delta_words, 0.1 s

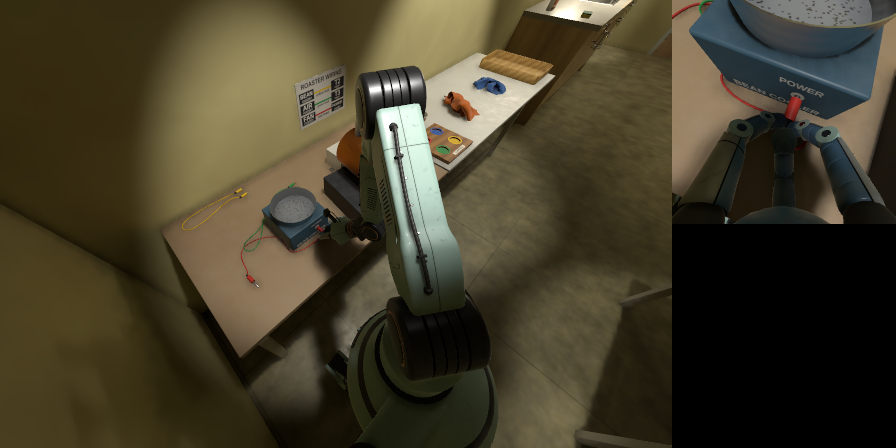R -46 724 473, -64 69 34, 69 31 66, 9, tips 0 -5 144, -4 12 143, 18 -10 95. Base. Camera 772, 0 82 58, 100 0 0

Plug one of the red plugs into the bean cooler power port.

R left 2 down 1 away 4 tipaway 2 cw 1 tipright 2 open 2t500518488i498483495m500500501 B500500500
